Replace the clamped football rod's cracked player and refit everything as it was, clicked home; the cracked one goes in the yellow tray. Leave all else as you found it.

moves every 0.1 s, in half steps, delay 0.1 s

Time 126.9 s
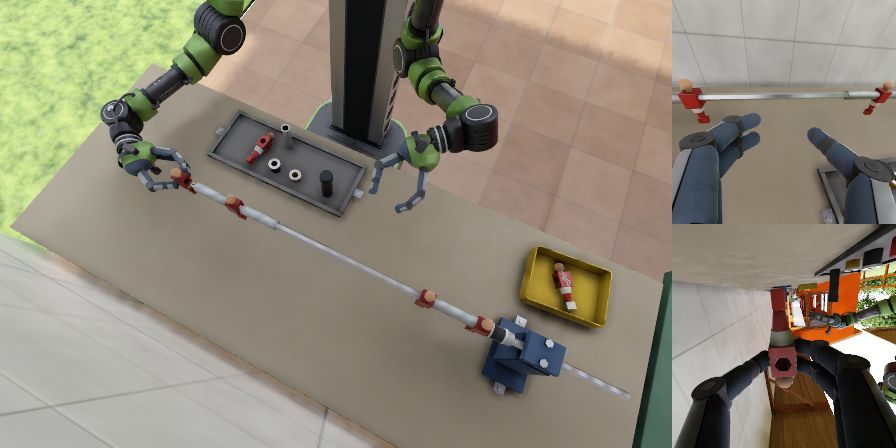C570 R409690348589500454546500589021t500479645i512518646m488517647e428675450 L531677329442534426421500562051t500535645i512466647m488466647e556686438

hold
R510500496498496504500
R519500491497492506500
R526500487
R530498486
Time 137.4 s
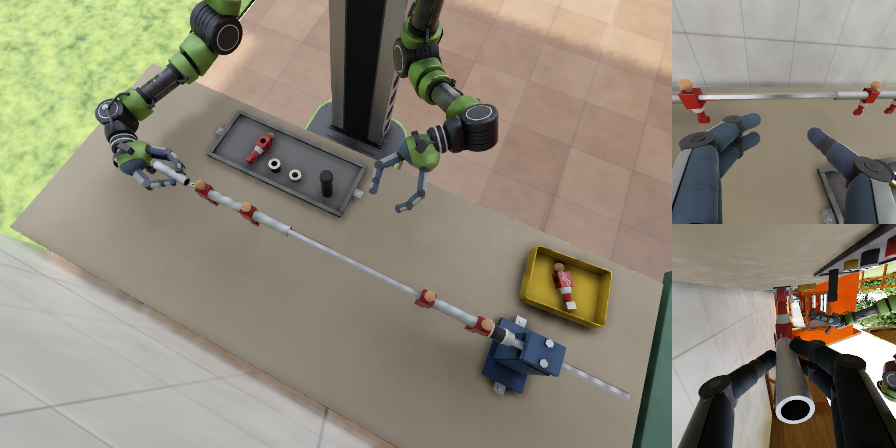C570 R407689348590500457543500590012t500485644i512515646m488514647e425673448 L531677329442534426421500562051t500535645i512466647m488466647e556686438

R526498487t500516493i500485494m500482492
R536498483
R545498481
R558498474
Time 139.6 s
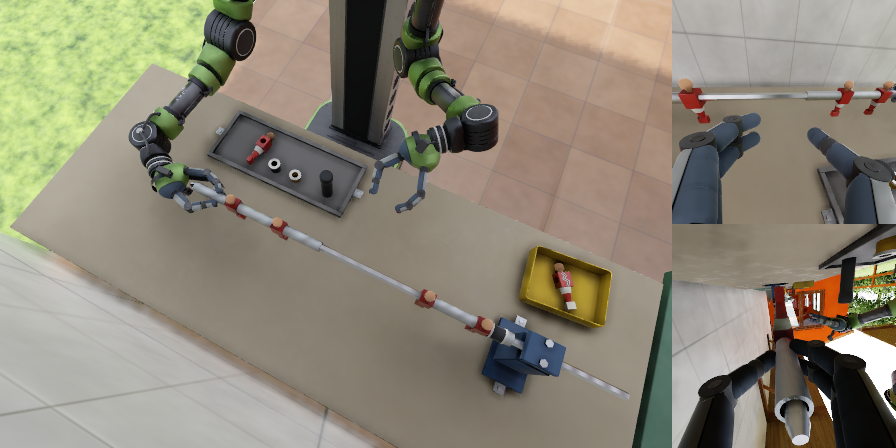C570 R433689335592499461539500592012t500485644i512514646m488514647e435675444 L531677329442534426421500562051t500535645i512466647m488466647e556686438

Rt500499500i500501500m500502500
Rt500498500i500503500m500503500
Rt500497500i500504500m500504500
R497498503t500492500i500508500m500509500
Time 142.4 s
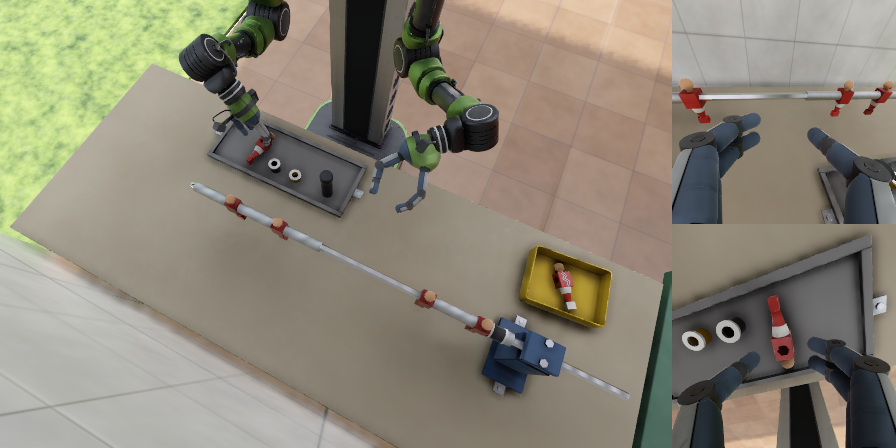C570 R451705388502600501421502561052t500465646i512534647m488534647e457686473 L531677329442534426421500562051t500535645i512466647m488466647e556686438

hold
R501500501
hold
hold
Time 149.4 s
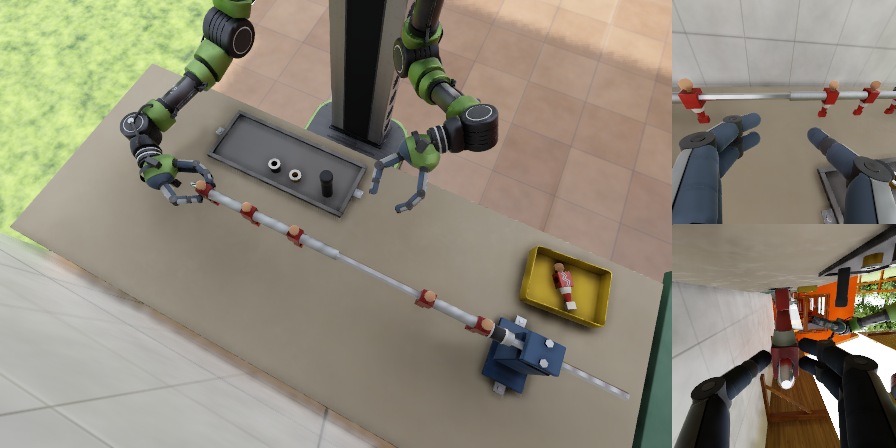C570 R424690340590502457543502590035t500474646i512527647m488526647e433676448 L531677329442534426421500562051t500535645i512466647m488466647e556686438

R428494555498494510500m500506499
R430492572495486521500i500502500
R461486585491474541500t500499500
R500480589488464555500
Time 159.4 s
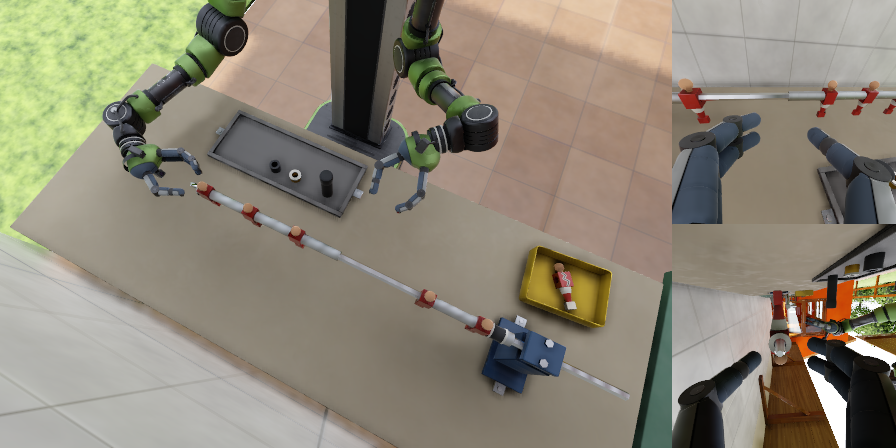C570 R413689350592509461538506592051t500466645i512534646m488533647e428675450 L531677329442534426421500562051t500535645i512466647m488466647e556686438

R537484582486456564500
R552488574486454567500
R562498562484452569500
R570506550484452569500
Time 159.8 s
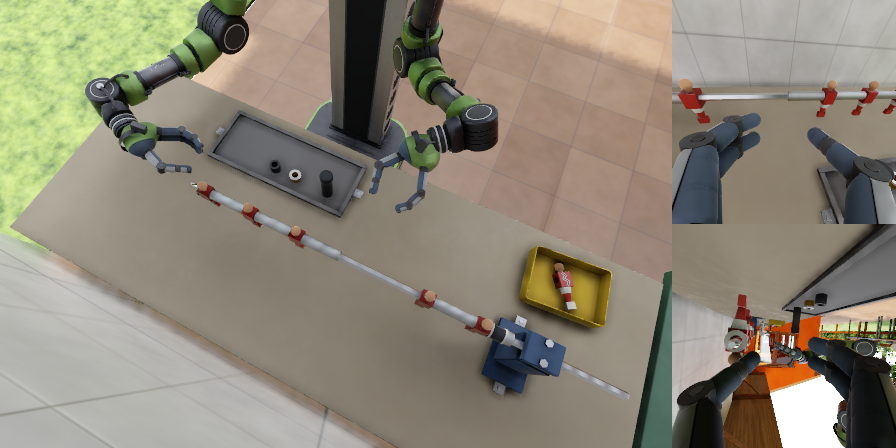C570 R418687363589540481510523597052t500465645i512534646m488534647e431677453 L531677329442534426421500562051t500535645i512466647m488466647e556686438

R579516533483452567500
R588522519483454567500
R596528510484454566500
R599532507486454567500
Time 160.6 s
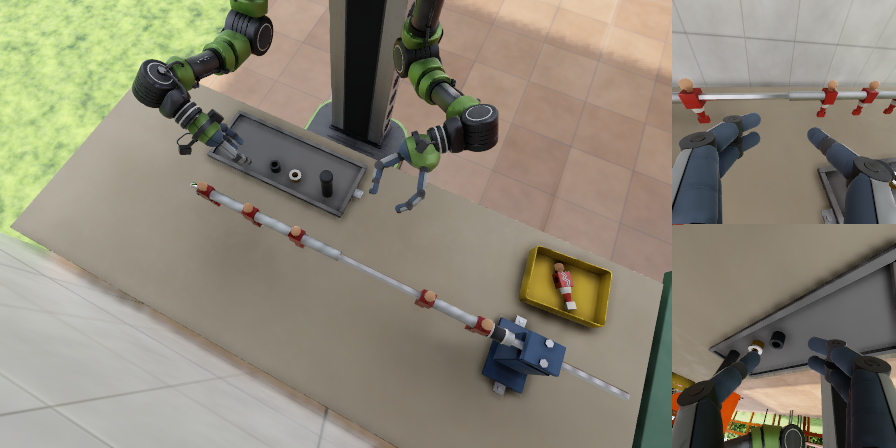C570 R447698370537593504441520578052t500465645i512534646m488534647e449682455 L531677329442534426421500562051t500535645i512466647m488466647e556686438

R587546507486462559500
R572552505487468548500
R545542505492478529500
hold
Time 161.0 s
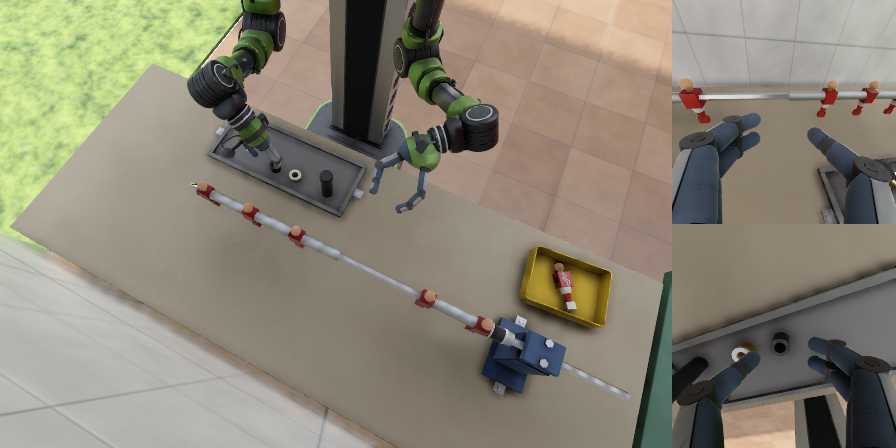C570 R460706370504600501422502562052t500465645i512534646m488534647e456684460 L531677329442534426421500562051t500535645i512466647m488466647e556686438

R506508503498496504500
hold
hold
hold
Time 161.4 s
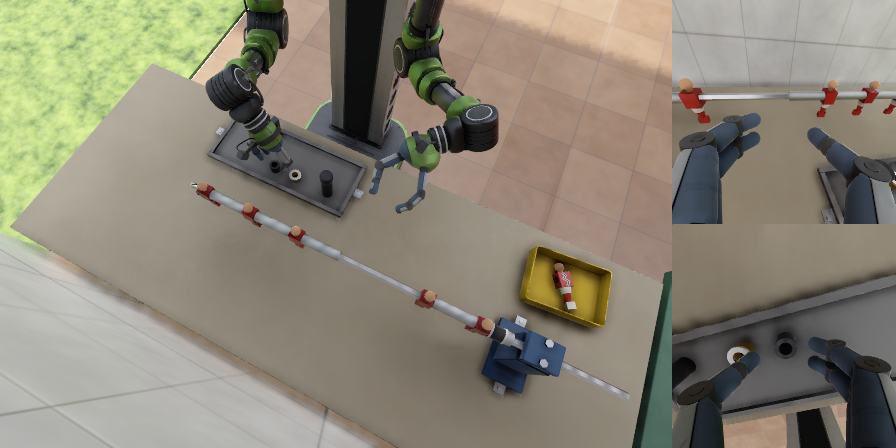C570 R461708370500600500420500560052t500465645i512534646m488534647e457684460 L531677329442534426421500562051t500535645i512466647m488466647e556686438

R501514501t500505500i500495500m500495500
R501530501500502500500
R501542501t500505500i500495500m500495500
R500540503t500505500i500495500m500495500
R499526501t500505500i500495500m500495500
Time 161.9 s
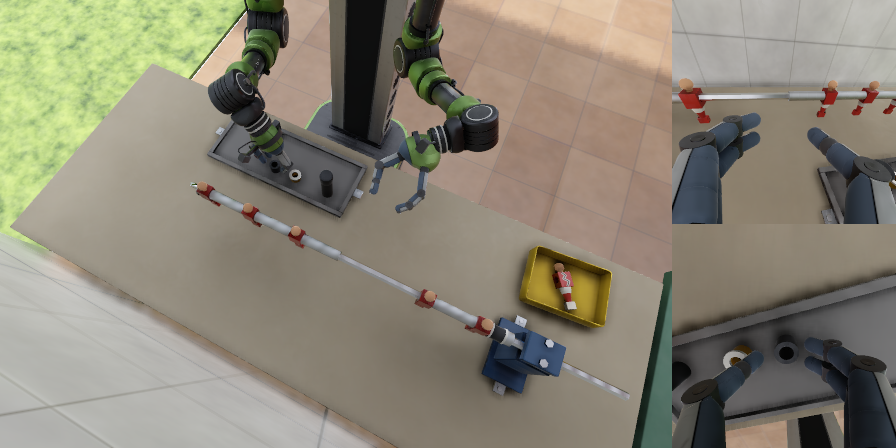C570 R462713370500600500420500560042t500470646i512529647m488529647e457684462 L531677329442534426421500562051t500535645i512466647m488466647e556686438

R499512501t500505500i500495500m500495500
Rt500505500i500495500m500495500
Rt500505500i500495500m500495500
Rt500505500i500495500m500495500
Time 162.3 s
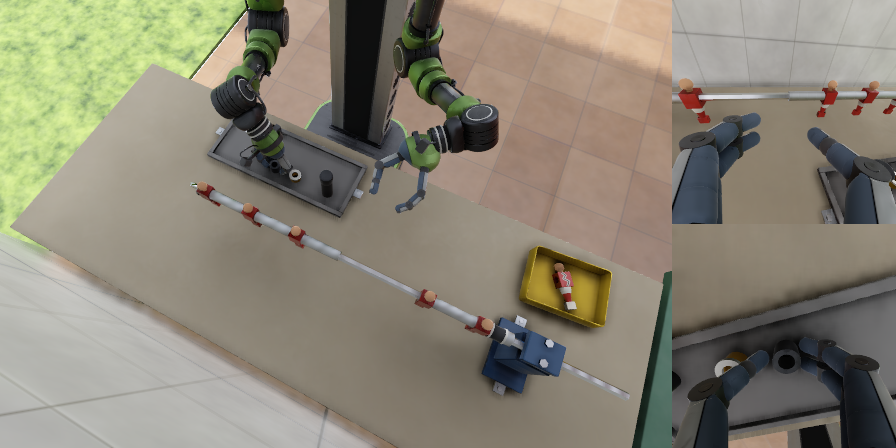C570 R461715370500600500420500560030t500476646i512523646m488523647e457685463 L531677329442534426421500562051t500535645i512466647m488466647e556686438

Rt500505500i500495500m500495500
Rt500505500i500495500m500495500
Rt500500499i500495500m500499500
Rt500501500i500499500m500499500
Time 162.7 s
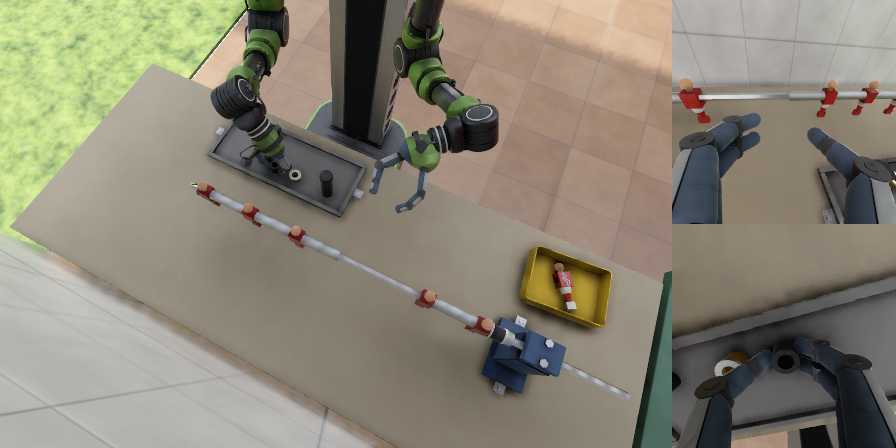C570 R461715370500600500420500560022t500480646i512518647m488519647e457685463 L531677329442534426421500562051t500535645i512466647m488466647e556686438

Rt500507498i500497499m500495498
Rt500512496i500494498m500491497
Rt500513495i500492497m500490496
R497480503500502497500m500490497
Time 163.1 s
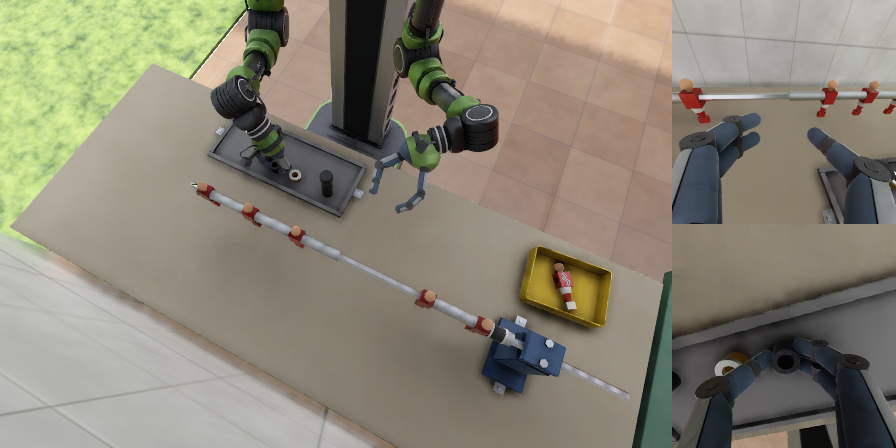C570 R461715370500600500420500560020t500482645i512518647m488519647e457685463 L531677329442534426421500562051t500535645i512466647m488466647e556686438

R491448502500504494500i500491497m500489496
R470424500504512480500
R441420500509526459500
R412432502512538443500t500512496m500488496
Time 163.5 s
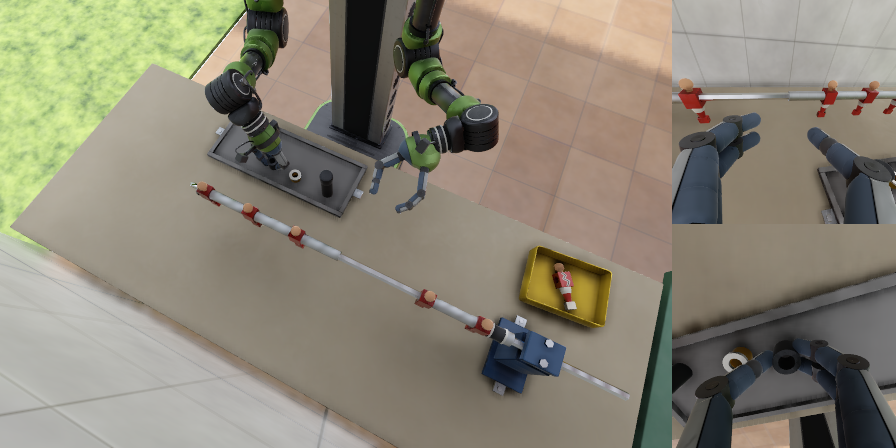C570 R459707370506600501423504563019t500482645i512517646m488519647e455684459 L531677329442534426421500562051t500535645i512466647m488466647e556686438

R397442500516544431500i500490496
R392450501516546429500
R391452502517546427500
R394454502516548429500
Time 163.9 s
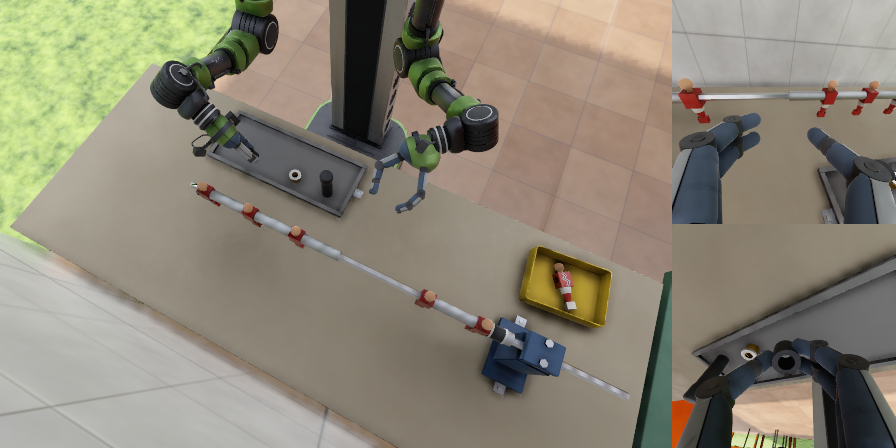C570 R444698370544590503447523581019t500482645i512517646m488519647e444681454 L531677329442534426421500562051t500535645i512466647m488466647e556686438

R398458498516548429500
R404464490516548429500
R410470479516546429500
R419480468516546429500
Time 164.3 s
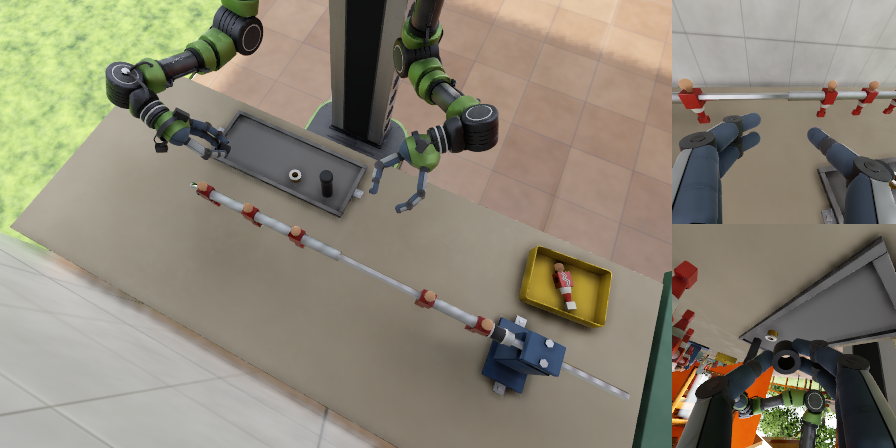C570 R428690368577564494483530594019t500482645i512517646m488519647e434679453 L531677329442534426421500562051t500535645i512466647m488466647e556686438

R428488454516548429500
R439496442517548427500
R449504430517548427500
R458510425517544433500
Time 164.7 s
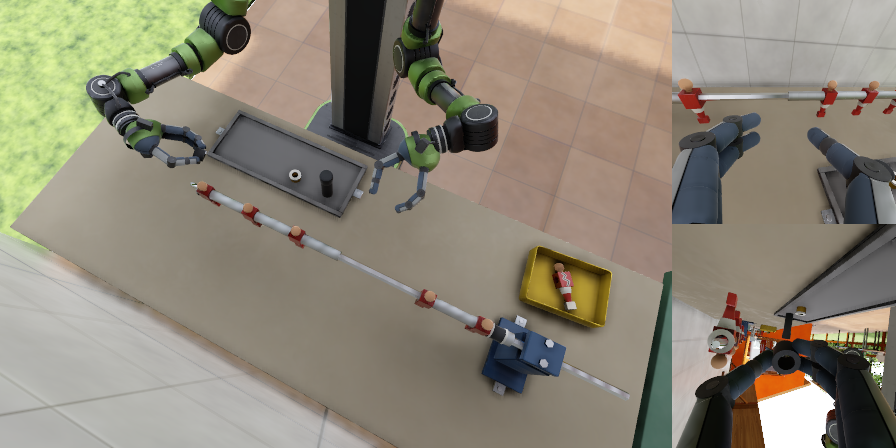C570 R416688360592529476519520596019t500482645i512517646m488519647e428676451 L531677329442534426421500562051t500535645i512466647m488466647e556686438

R468514426514540441500
R480512442510532455500
R490508466
hold
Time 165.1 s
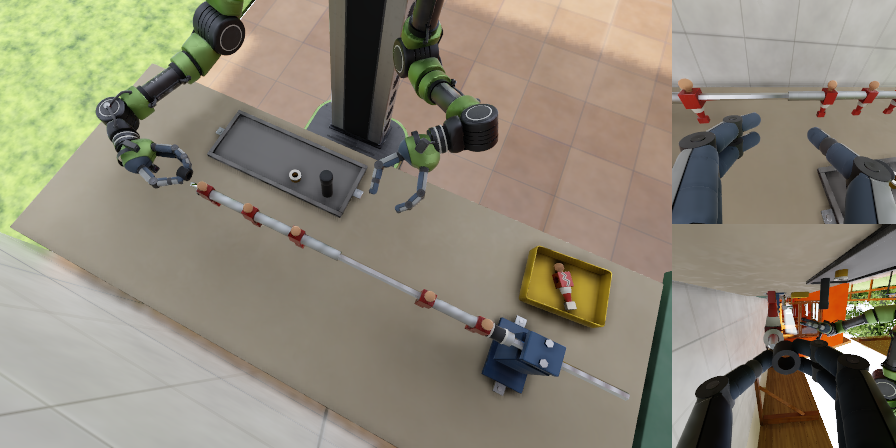C570 R410689348590501457543502590019t500482645i512517646m488519647e427675449 L531677329442534426421500562051t500535645i512466647m488466647e556686438

hold
hold
hold
R510498496499498499500
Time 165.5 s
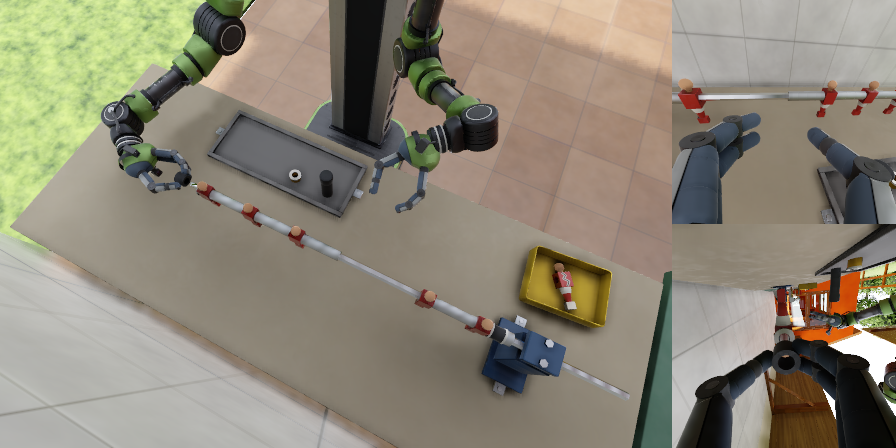C570 R410689347589500455545500589019t500482645i512517646m488519647e427675449 L531677329442534426421500562051t500535645i512466647m488466647e556686438

R520498490499496499500
R526496487
R530498486
R539498483
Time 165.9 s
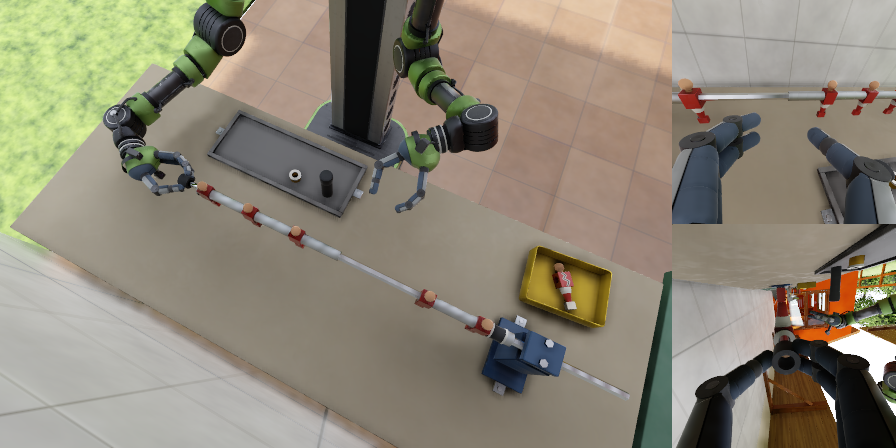C570 R414689345590499457543500590019t500482645i512517646m488519647e428675448 L531677329442534426421500562051t500535645i512466647m488466647e556686438

R548500478
R553500475
R551500475
R536498483
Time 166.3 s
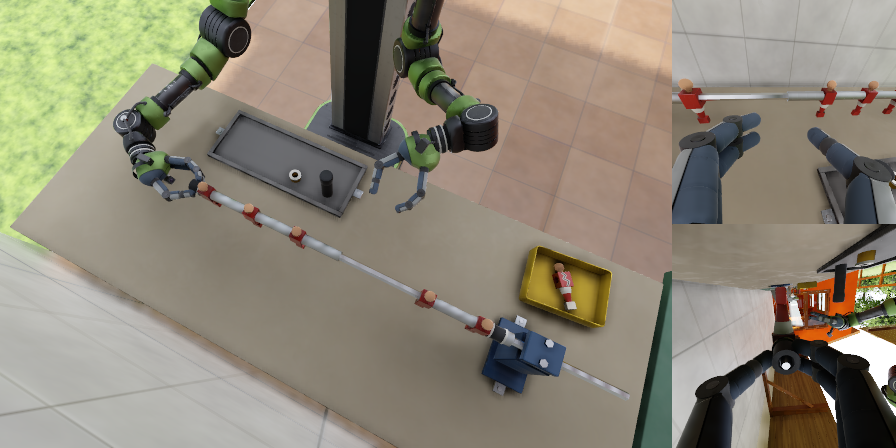C570 R421690341590499457543500590019t500482645i512517646m488519647e432676448 L531677329442534426421500562051t500535645i512466647m488466647e556686438

hold
hold
hold
hold
Rt500509497i500494498m500491497
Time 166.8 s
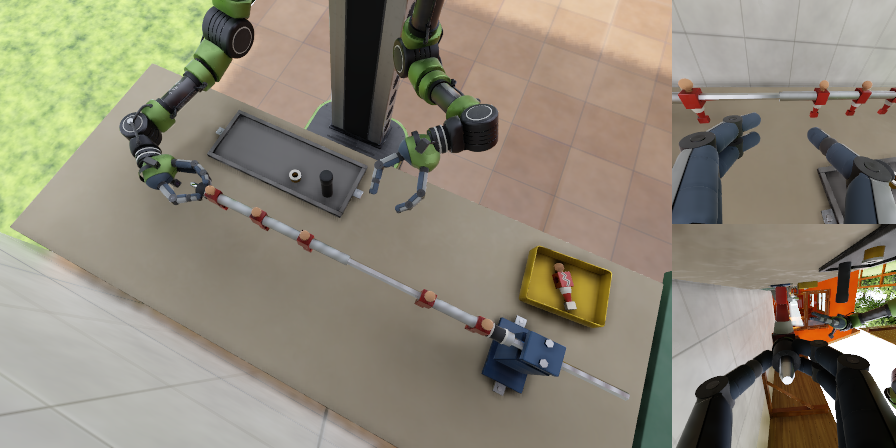C570 R424689340590499457543500590019t500482645i512517646m488519647e433676448 L531677329442534426421500562051t500535645i512466647m488466647e556686438

R503500500t500502499i500498499m500497499
Rt500499500i500501500m500501500
Rt500498500i500502500m500502500
Rt500497500i500503500m500503500
R497498506t500496500i500505500m500504500
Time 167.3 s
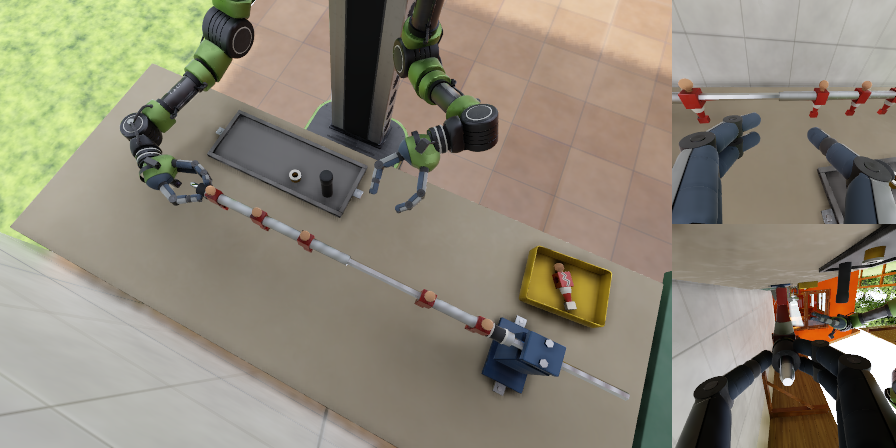C570 R424690339590499457543500590023t500480645i512519646m488521647e433676448 L531677329442534426421500562051t500535645i512466647m488466647e556686438

R472498517t500487500i500513500m500512500
R445498534499498501500t500487500i500513500m500512500
R430494556497492511500
R432490573495484524500
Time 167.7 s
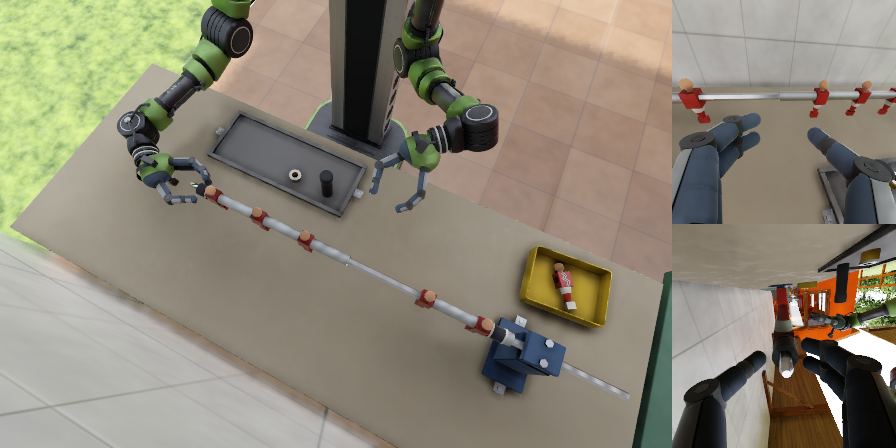C570 R419690343590499457543501590047t500467645i512531646m488532647e430675448 L531677329442534426421500562051t500535645i512466647m488466647e556686438

R465486586490474542500
R503482589486464556500
R536482587484458566500
R555484577484454569500
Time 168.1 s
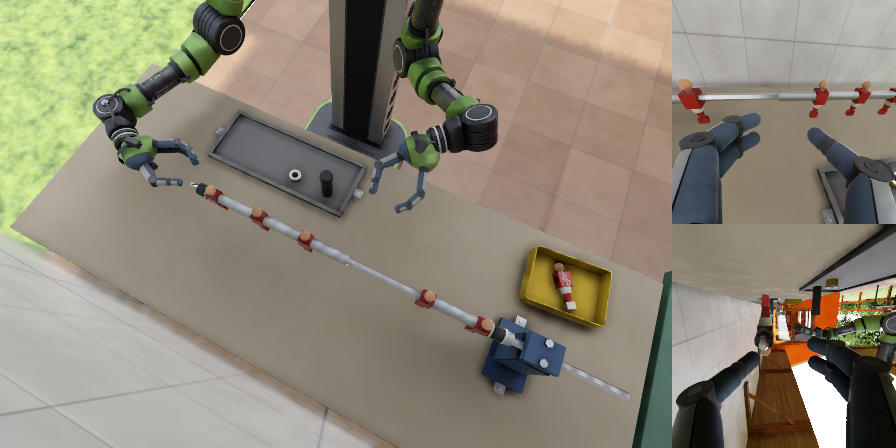C570 R414688356593519470527515595052t500465645i512534646m488534647e428676451 L531677329442534426421500562051t500535645i512466647m488466647e556686438

R568494562484454571500
R583502546484452571500
R601512524483452570500
R616520508483452570500
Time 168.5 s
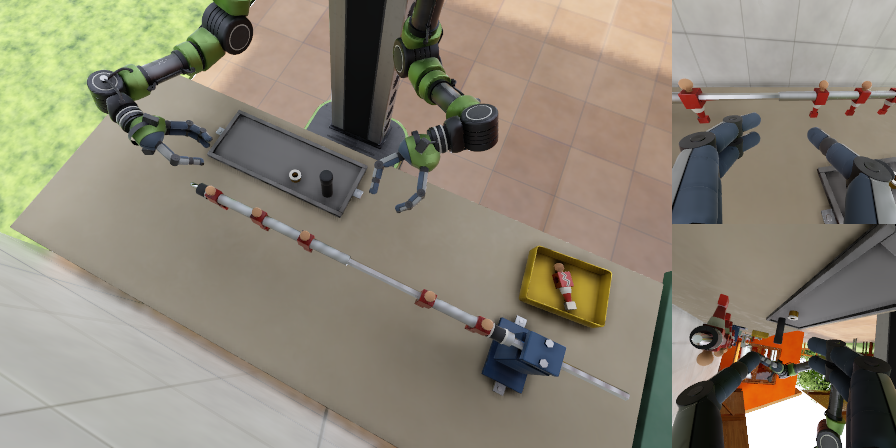C570 R425688367583554490493528596052t500465645i512534646m488534647e434679453 L531677329442534426421500562051t500535645i512466647m488466647e556686438

R628526494483454570500
R632530487483454570500
R635532488483454570500
R635532488483454570500
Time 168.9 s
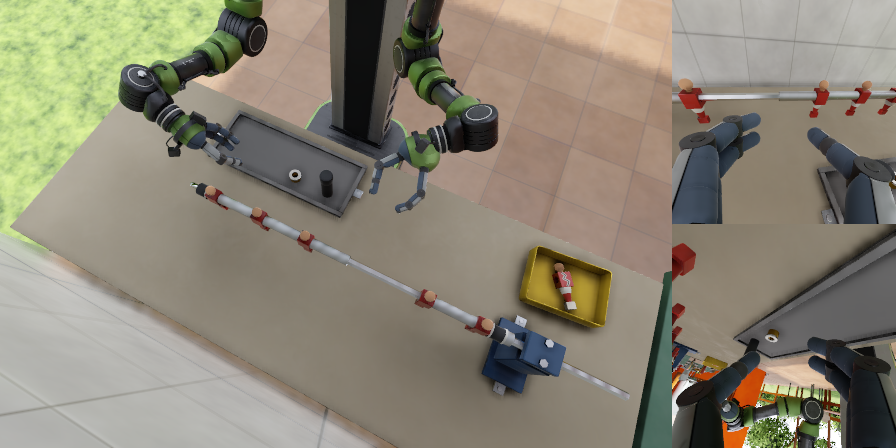C570 R445694366556583503457526586052t500465645i512534646m488534647e445681452 L531677329442534426421500562051t500535645i512466647m488466647e556686438

R635534488483454570500
R631536489483456567500
R615544489483462559500
R594550493487470548500
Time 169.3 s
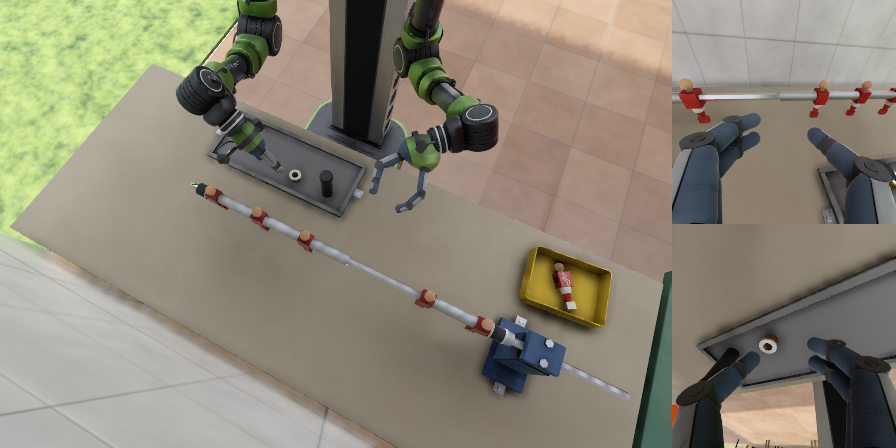C570 R466700364518598504428510569052t500465645i512534646m488534647e456682452 L531677329442534426421500562051t500535645i512466647m488466647e556686438

R558540498492480529500
R528522501495490515500
hold
R501500501
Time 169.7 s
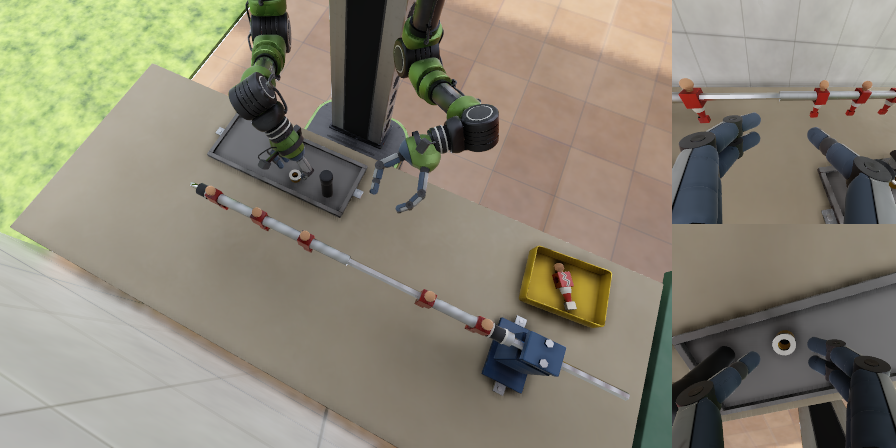C570 R475706363500600500420500560052t500465645i512534646m488534647e460682454 L531677329442534426421500562051t500535645i512466647m488466647e556686438

hold
hold
R500516500t500505500i500495500m500495500
R500532500
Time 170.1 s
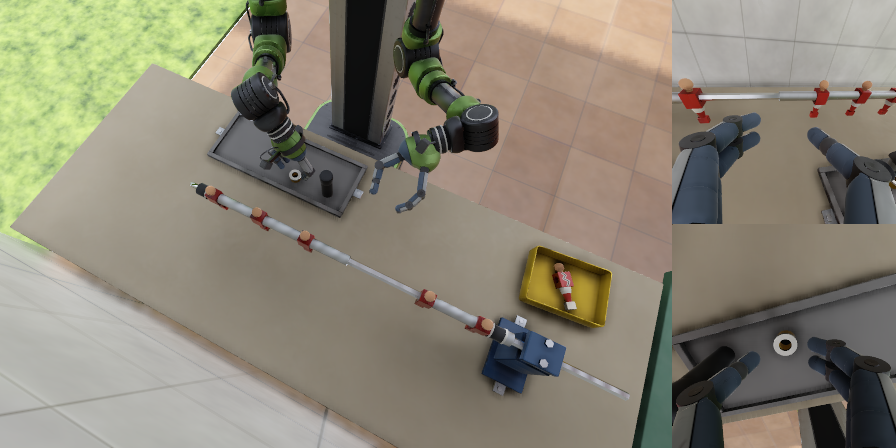C570 R475707363500600500420500560050t500466645i512533646m488534647e460682454 L531677329442534426421500562051t500535645i512466647m488466647e556686438

R499542501t500505500m500495500
R499540501t500505500i500495500m500494500
R500526503t500505500i500495500m500494499
Rt500505500i500495500m500494500
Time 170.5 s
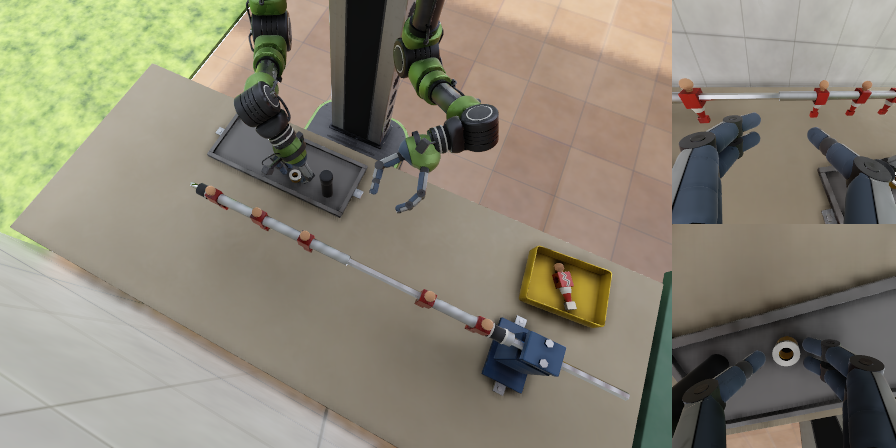C570 R475713363500600500420500560037t500473645i512527646m488526647e460683456 L531677329442534426421500562051t500535645i512466647m488466647e556686438

Rt500505500i500496500m500495500
Rt500504500i500496500m500495500
Rt500504500i500496500m500495500
Rt500504500i500496500m500495500
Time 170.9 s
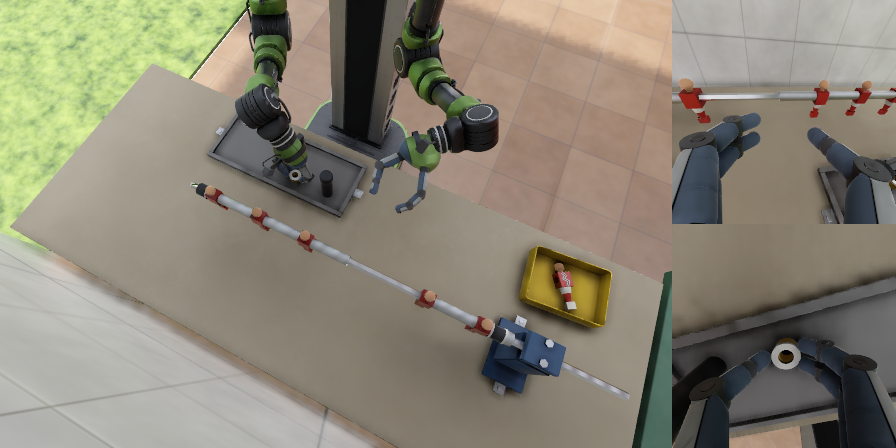C570 R475714363500600500420500560027t500478645i512522646m488521647e460683456 L531677329442534426421500562051t500535645i512466647m488466647e556686438

Rt500504500i500496500m500495500
Rt500501499i500499499m500498499
Rt500504498i500497499m500496498
Rt500508497i500494498m500494497
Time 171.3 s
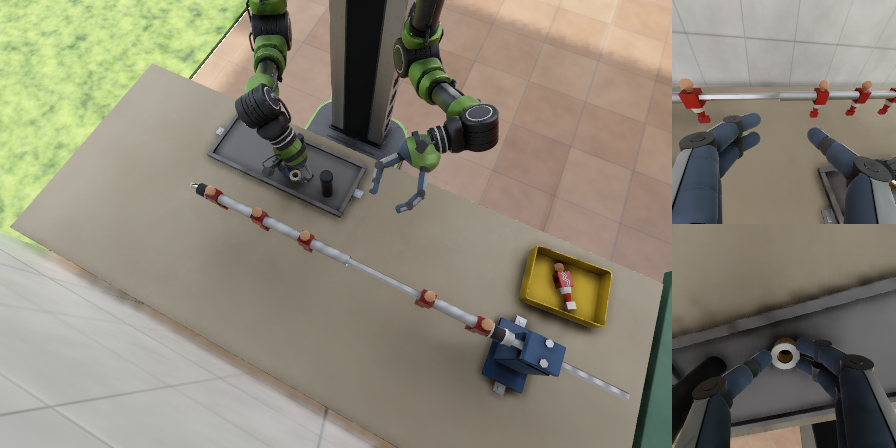C570 R475714363500600500420500560024t500479645i512521646m488519647e460683456 L531677329442534426421500562051t500535645i512466647m488466647e556686438

Rm500494498
hold
R496480501500502497500
R489448502502504493500
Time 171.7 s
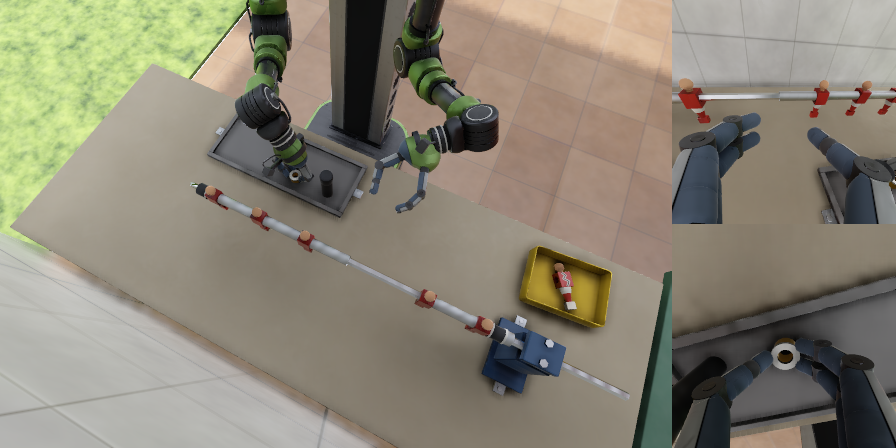C570 R475713363500600500420500560023t500480645i512520646m488519646e460683456 L531677329442534426421500562051t500535645i512466647m488466647e556686438

R463424504504512480500
R426424508510526461500
R392436512514538444500
R372446514517544433500
